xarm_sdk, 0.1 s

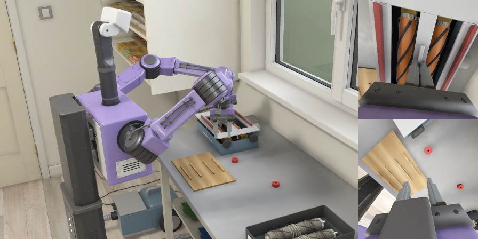R 471 -81 157, 0 -1 -100, 87 -48 0, 42. L 627 154 102, 0 0 -100, 99 -13 0, 7. Base. Camera -384 -1545 964, 38 84 -40, 90 -44 -6
right.set_servo_cartesian([471.0, -81.5, 157.3, 179.9, 0.3, 61.0])
right.set_gripper_position(380)
left.set_servo_cartesian([627.4, 153.8, 101.9, -180.0, 0.0, 82.4])
left.set_gripper_position(67)
base.move(0.0, 0.0, 0.0)

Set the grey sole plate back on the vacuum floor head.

right.set_servo_cartesian([470.7, -81.4, 157.5, 179.9, 0.3, 61.0])
left.set_servo_cartesian([627.6, 153.9, 100.6, -180.0, -0.2, 82.4])
left.set_gripper_position(1)
